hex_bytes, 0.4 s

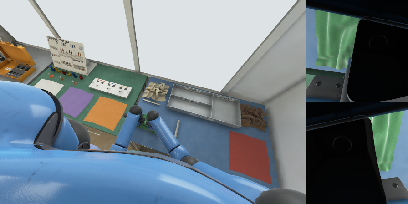R -2 862 279, 0 100 -1, 32 1 95, 6. L -104 861 316, 0 100 0, -32 1 -95, 5. Base. Camera 896, 0 86 51, 100 0 0

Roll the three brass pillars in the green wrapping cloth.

8008008048008008009C37FF7FD805800800800A50800800800
